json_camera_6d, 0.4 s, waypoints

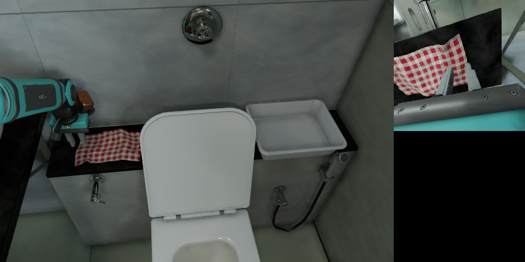R -401 38 1091, -2 65 76, -100 5 -7, 26. Camera 1464, 2 -68 -73
{"arm": {"position": [-0.401, 0.038, 1.091], "rotation": [0.077, 0.757, -0.648, -0.997, 0.046, -0.065], "gripper": 0.026}}

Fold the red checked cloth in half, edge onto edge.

{"arm": {"position": [-0.417, 0.064, 1.130], "rotation": [0.067, 0.765, -0.641, -0.997, 0.036, -0.062], "gripper": 0.026}}
